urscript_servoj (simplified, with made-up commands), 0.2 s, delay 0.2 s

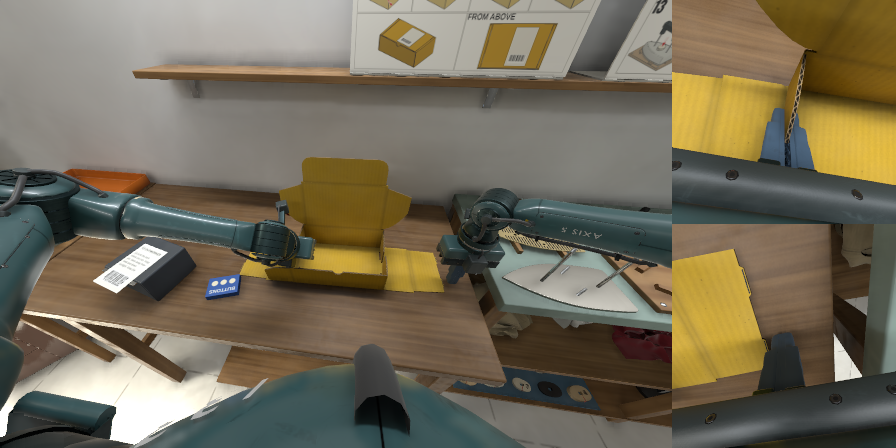R joints 90 48 -106 101 -93 74 -130, 459 -223 19, 0 1 -100, 6 -100 -1, 0. L joints 87 44 -113 117 -144 64 -89, 496 161 18, 61 -2 -79, -3 -100 0, 2. Torso joints 288. Base. Head 8 42. Camera 110 10 473, 74 10 -67, 14 -99 0
right: servoj([1.5672, 0.8291, -1.8452, 1.7581, -1.6183, 1.2957, -2.2632])
right: rq_move(255)
left: servoj([1.5184, 0.7696, -1.9672, 2.0431, -2.5186, 1.1159, -1.5518])
left: rq_move(250)
set_torso([0.288])
set_base([0.000, 0.000, 0.0000])
set_head([0.1379, 0.7342])

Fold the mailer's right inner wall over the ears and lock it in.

right: servoj([1.5620, 0.8226, -1.8455, 1.7482, -1.6198, 1.2920, -2.2659])
left: servoj([1.4945, 0.7606, -1.9839, 2.0126, -2.5152, 1.0992, -1.5549])
left: rq_move(255)
set_torso([0.287])
